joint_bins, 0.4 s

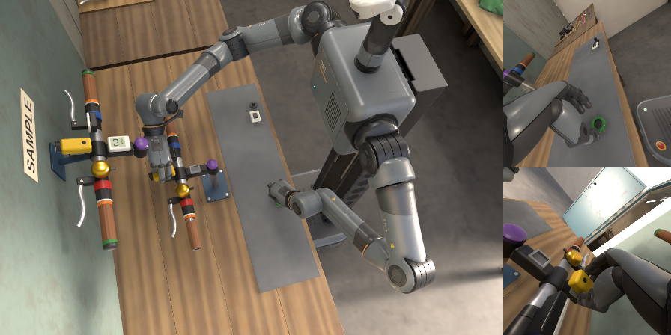R joints 50 32 -41 82 87 -61 -56, 635 1 1071, 17 20 -96, -2 98 20, 28, tips 17 25 123, 26 70 125, 6 70 125, -14 42 56. L joints -1 76 -68 137 13 -28 15, 258 126 907, 0 0 -100, -40 92 0, 43, tips 17 -17 124, 26 -77 125, 6 -77 124, -13 -40 67. Torso joints 819. Base. Camera 521 539 2210, -13 -39 -91, -97 25 3

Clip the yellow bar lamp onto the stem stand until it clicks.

129 127 129 122 131 127 123 36 128 128 128 128 128 128 128 128 128 128 128 128 129 128 128 128 129 128 128 115 128 128 128 128 128 128 128 128 128 128 128 128 128 128 128 128
